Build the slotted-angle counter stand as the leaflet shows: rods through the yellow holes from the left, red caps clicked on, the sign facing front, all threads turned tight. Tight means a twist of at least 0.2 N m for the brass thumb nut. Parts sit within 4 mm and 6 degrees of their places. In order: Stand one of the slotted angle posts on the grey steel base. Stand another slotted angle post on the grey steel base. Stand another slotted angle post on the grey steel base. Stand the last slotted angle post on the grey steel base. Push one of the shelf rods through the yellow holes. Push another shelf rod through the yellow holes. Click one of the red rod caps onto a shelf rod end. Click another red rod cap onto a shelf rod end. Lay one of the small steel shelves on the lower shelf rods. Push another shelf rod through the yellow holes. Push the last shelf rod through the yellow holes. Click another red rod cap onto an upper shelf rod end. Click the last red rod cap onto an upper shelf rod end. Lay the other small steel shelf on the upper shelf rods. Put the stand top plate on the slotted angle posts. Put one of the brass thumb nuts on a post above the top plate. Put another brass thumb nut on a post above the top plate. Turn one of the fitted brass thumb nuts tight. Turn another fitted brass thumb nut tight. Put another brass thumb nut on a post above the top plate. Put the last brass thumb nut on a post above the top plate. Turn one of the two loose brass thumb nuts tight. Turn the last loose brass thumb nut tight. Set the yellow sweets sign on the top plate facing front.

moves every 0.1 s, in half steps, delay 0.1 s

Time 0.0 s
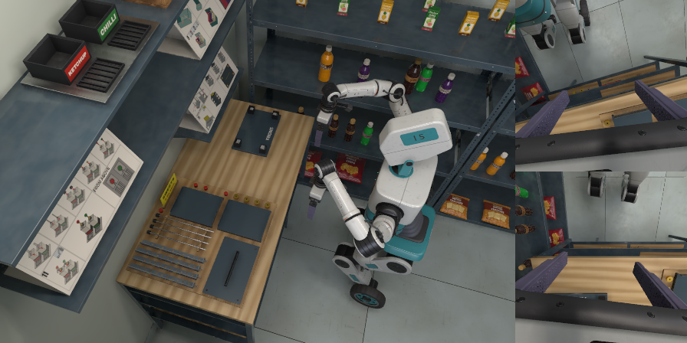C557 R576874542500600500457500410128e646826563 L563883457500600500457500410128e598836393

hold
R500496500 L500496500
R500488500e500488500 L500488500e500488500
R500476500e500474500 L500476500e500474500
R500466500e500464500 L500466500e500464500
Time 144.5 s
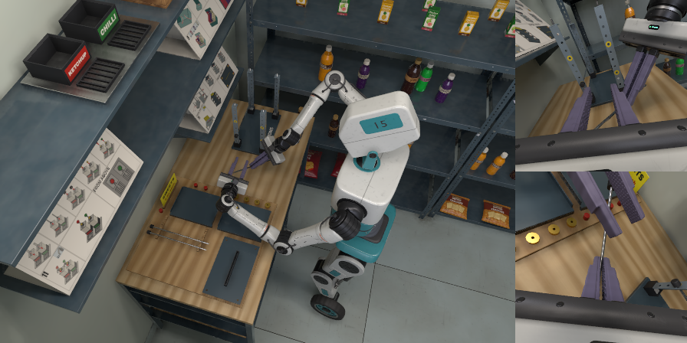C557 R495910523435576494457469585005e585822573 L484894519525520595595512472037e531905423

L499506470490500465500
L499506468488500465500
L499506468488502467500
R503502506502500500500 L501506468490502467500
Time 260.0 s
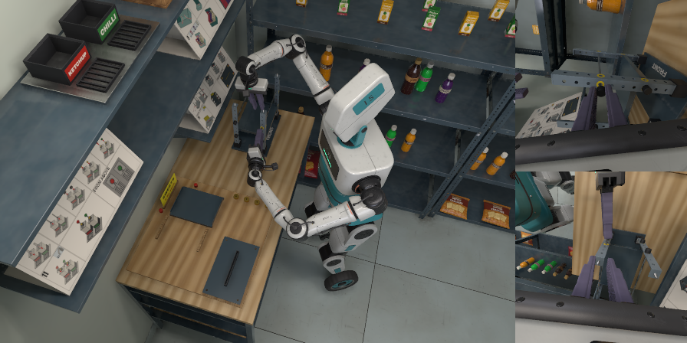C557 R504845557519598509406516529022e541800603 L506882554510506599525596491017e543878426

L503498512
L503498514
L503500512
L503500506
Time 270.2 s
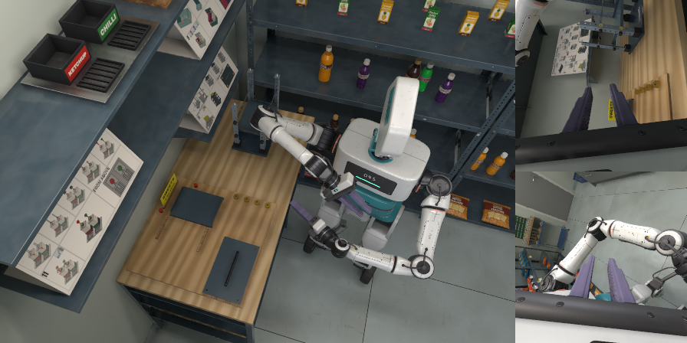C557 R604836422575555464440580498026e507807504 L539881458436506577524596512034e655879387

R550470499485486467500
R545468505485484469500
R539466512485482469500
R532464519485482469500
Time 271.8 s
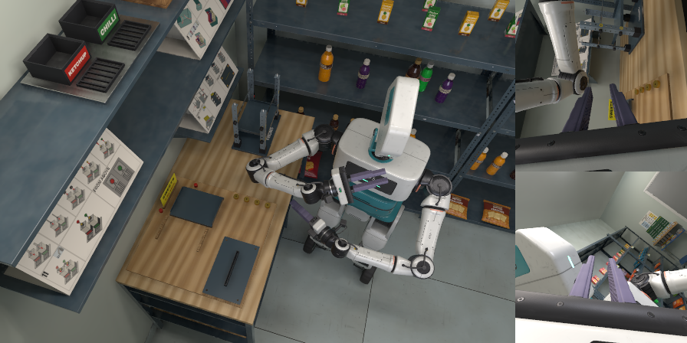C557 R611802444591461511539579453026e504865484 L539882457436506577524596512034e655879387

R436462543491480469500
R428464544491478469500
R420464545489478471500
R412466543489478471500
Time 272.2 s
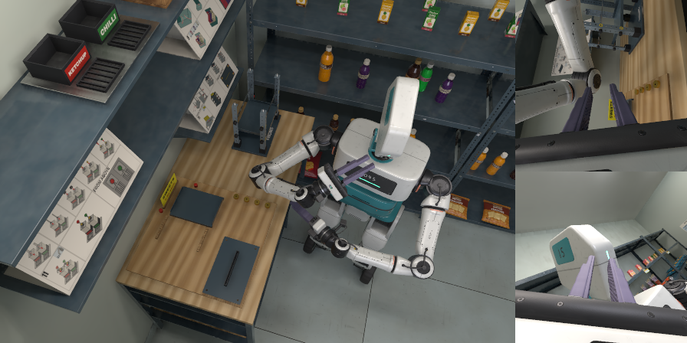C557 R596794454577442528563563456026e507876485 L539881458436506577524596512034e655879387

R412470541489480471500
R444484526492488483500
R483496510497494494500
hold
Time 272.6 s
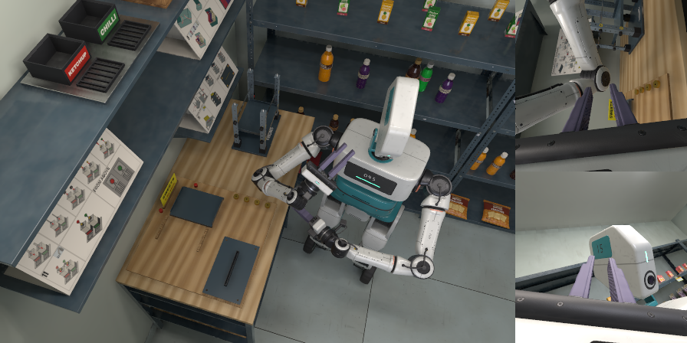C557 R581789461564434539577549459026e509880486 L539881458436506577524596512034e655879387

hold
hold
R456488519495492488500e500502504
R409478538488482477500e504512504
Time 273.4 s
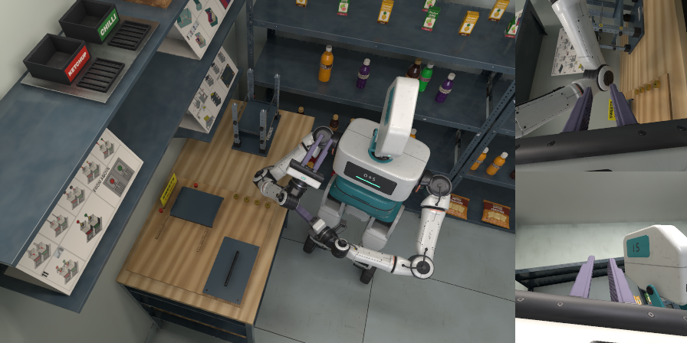C557 R556784472540428557591526469026e511883485 L539881458436506577524596512034e655879387

R394498547481476476500
R392504548481474476500
R394510545482472478500e509506489
R396518543480472478500e509506491
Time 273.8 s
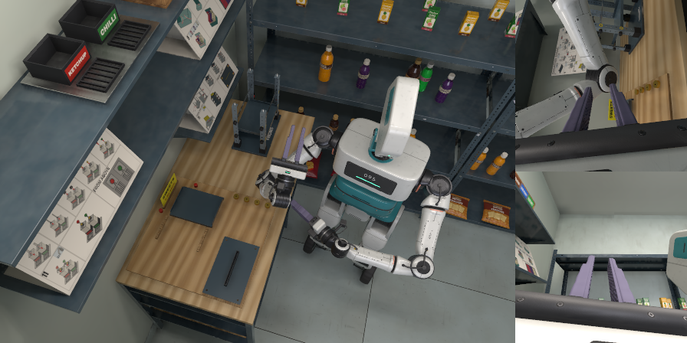C557 R533784482516432572598506483026e513885483 L539881457436506577524596512034e655879387

R400526543480472478500e511510491
R402534541480472478500
R403542538480474478500
R405552536480476478500
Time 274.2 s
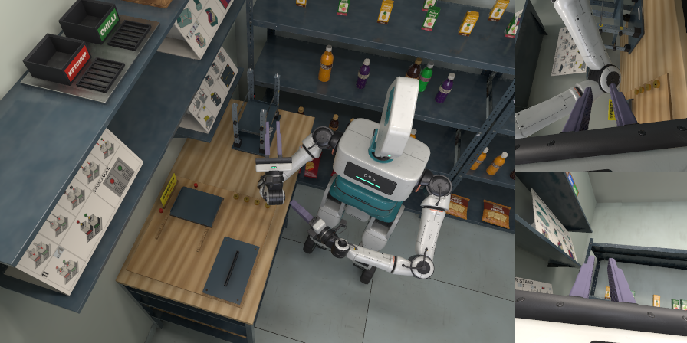C557 R511790491491443582599489504026e516888482 L539881458436506577524596512034e655879387

R409562534478476478500
R413568531478476478500e516520502
R418576527475478476500e516520502
R422582524475482476500e524522495
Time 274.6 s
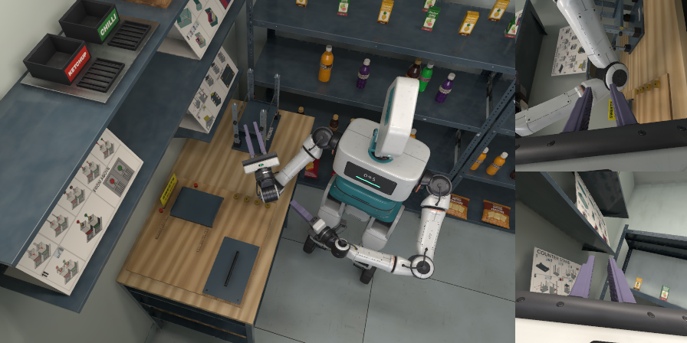C557 R491804499468461586594475523026e520893483 L539881457436506577524596512034e655879387

R428588522475482476500e542530481
R432592521473482477500e542528481
R438596519473482477500
R440598518473482477500
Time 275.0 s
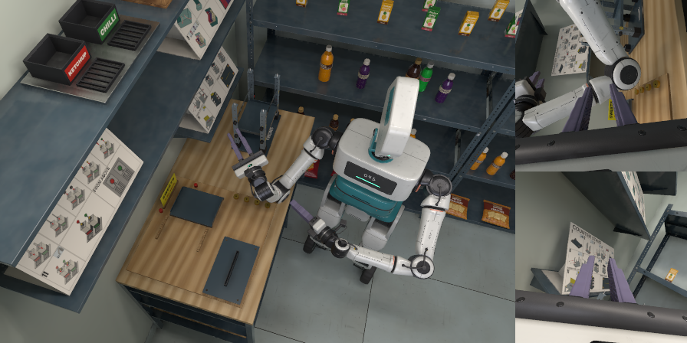C557 R475824504452484586585466541026e527899480 L539881457436506577524596512034e655879387

R443598516474482479500e535522488
R447598516474482479500e542518479
R449596511472482481500
R447590508472482483500
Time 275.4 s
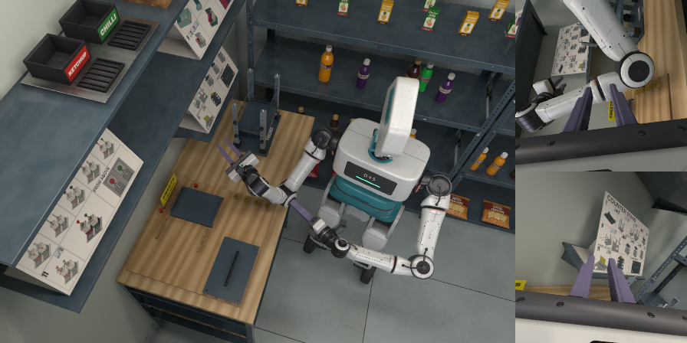C557 R463846507440510579572463559026e535903478 L539881457436506577524596512034e655879387

R444586504472482483500
R446584500472482481500
R447584497472482481500
R447586496472482483500e498498500
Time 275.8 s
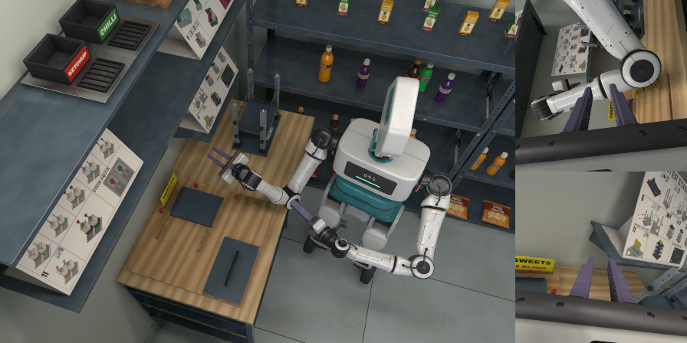C557 R450866508434535566558469575026e537903476 L539881457436506577524596512034e655879387

R451590495470482483500e496500504
R455592495472482481500e496500502
R459596494472482481500e494498503
R463600494472484481500e492500505
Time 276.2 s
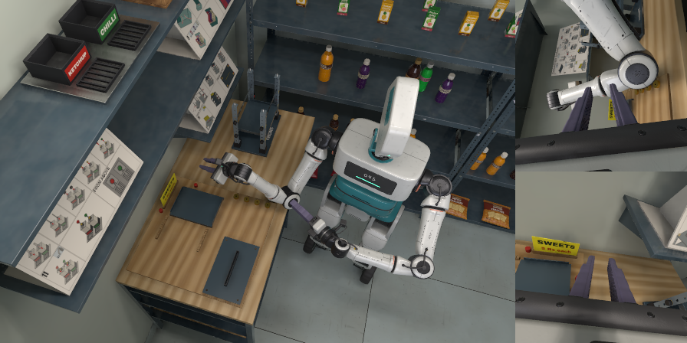C557 R440886507433557547544479588026e536903477 L539881458436506577524596512034e655879387

R469604495472486479500e491500507
R476606497472488479500e489500511
R482608498474488479500
R488602499476490478500
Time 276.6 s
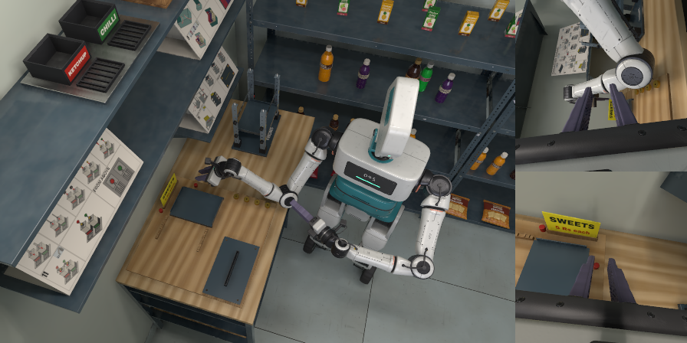C557 R433910506440575526532493594026e534904480 L539881457436506577524596512034e655879387

R494562501485494488500
R500518500
hold
R500500500500500500500
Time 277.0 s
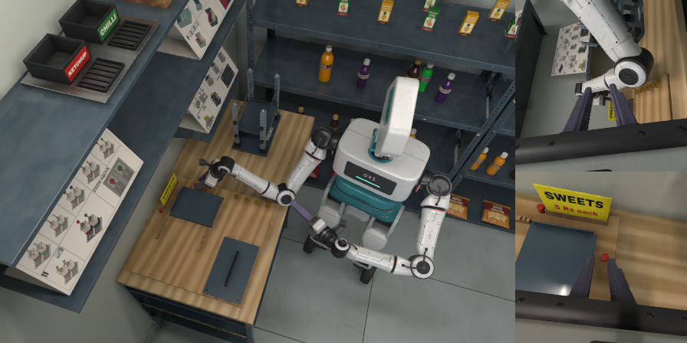C557 R432921506445582516528500596026e533904480 L539881457436506577524596512034e655879387

R498504502
R489516509
R480530516
R476534517
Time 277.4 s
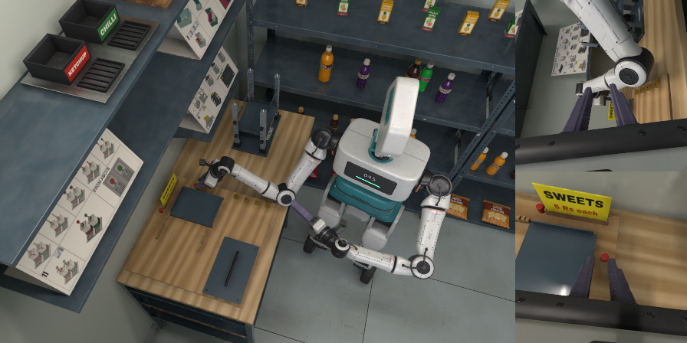C557 R430924508445582516528500596026e532904482 L539881457436506577524596512034e655879387

R479530512500502500500
R483526508
R485524506
R490514503
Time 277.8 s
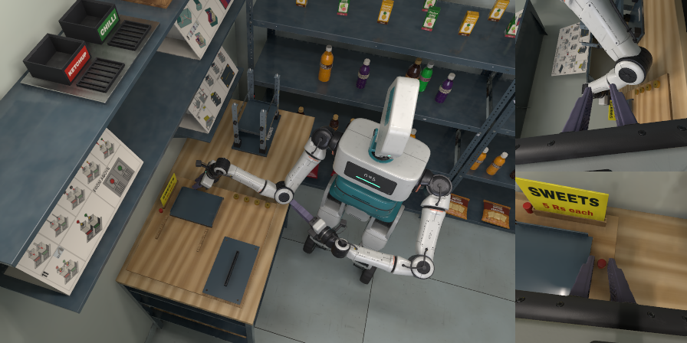C557 R426930510445582517529500596026e530904484 L539881457436506577524596512034e655879387

hold
hold
R500500500500500500474
hold
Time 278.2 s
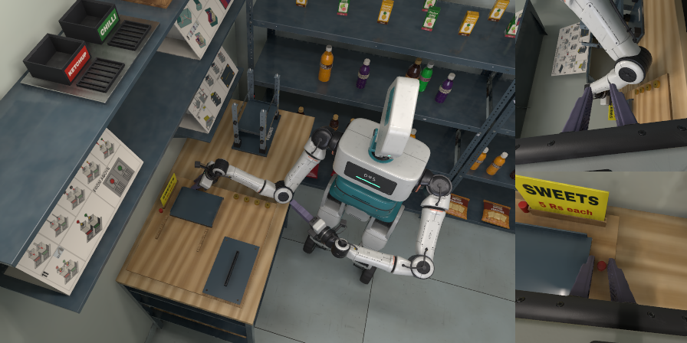C557 R425931511445582517529500596026e530904484 L539881457436506577524596512034e655879387

hold
hold
hold
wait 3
R500468500
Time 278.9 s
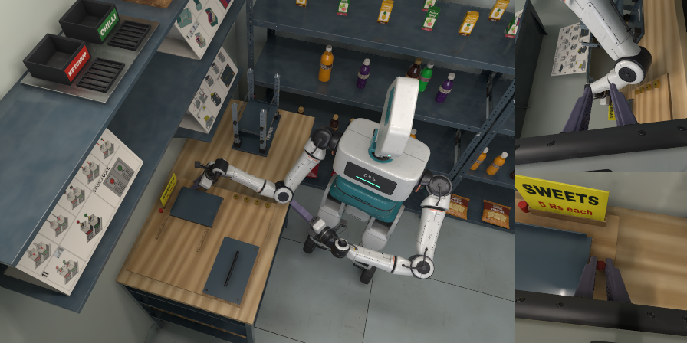C557 R425931511445582517529500596017e530904485 L539881458436506577524596512034e655879387

R502434496e479480496
R508420485496500498500e475472489
R515422468491500495500e473464477
R521422454487500493500e477448456
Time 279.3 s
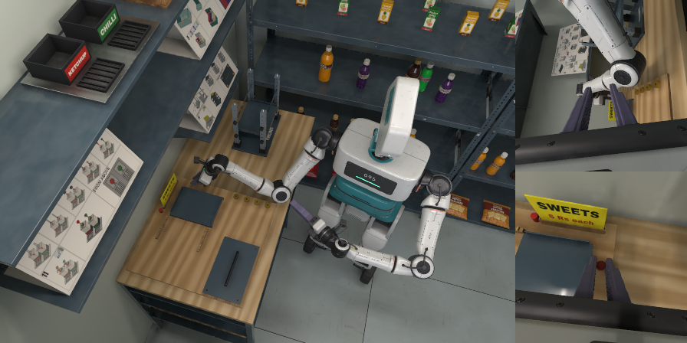C557 R427918508446583515529502596017e525898481 L539881458436506577524596512034e655879387

R526422443485500492500e486424429
R532422438483498492500e492414424
R534422442483496492500e496420440
R537420448483496492500e490434465
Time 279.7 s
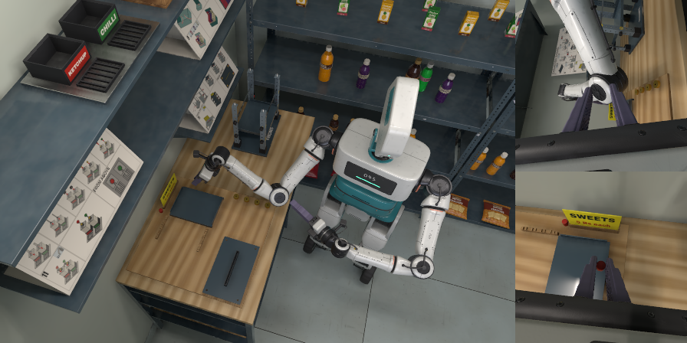C557 R433900495450587504528512595017e523881467 L539881457436506577524596512034e655879387

R541418451483496492500e494426464
R544418455483494492500e507406451
R548418457483494492500e517386448
R550418463483492492500e523380455
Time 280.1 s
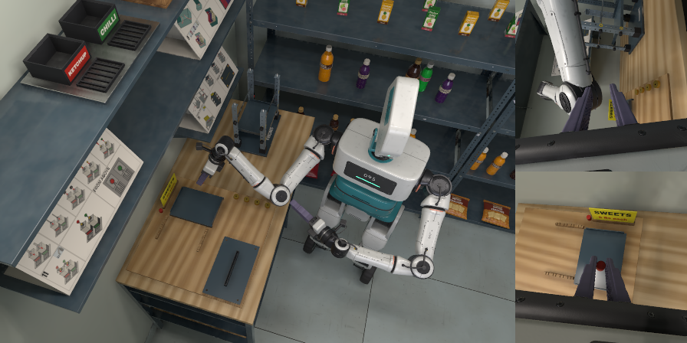C557 R442881485455589490526523594017e525861457 L539881458436506577524596512034e655879388

R553416468485492492500e529378467 Le498500500
R556416474485492492500e536380476
R558416478483490494500e541378488
R560418482483488494500e548378497
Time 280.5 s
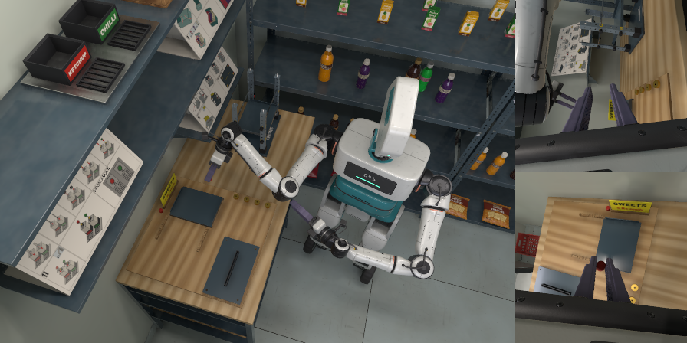C557 R454863478461589476521534592017e533834451 L539881457436506577524596512034e655879387

R559422484485488494500e553384506
R547438487489492495500e545412511
R529460491492496497500e534440513
R512482495
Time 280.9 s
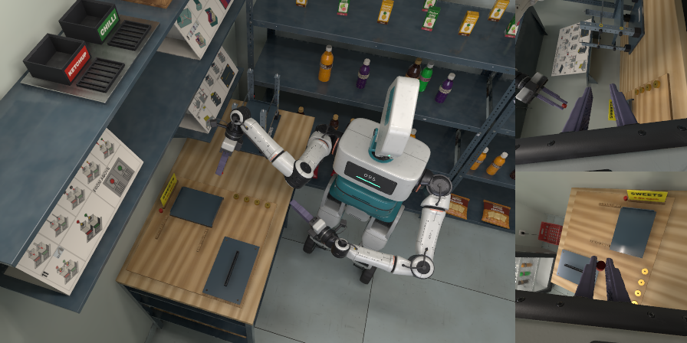C557 R466847475466587464516543589017e542814453 L539881458436506577524596512034e655879388

hold
hold
R500500500
hold
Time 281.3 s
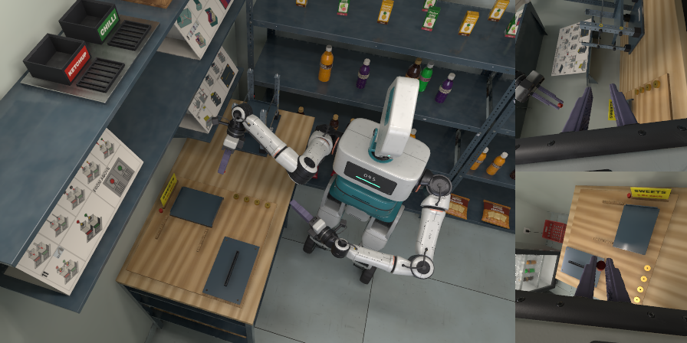C557 R467846474467587463516544589017e543813453 L539881458436506577524596512034e655879387

B500500495
B500500487
B500500477
B500500468
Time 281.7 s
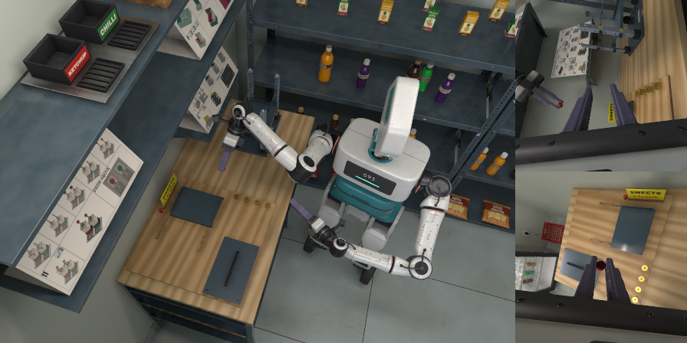C557 R466846481465587464519544588017e541813457 L537881461439506579524596511034e650879387

R498500502 B500500460
L500500502 B500500453
R500500502 B500500446
B500500439
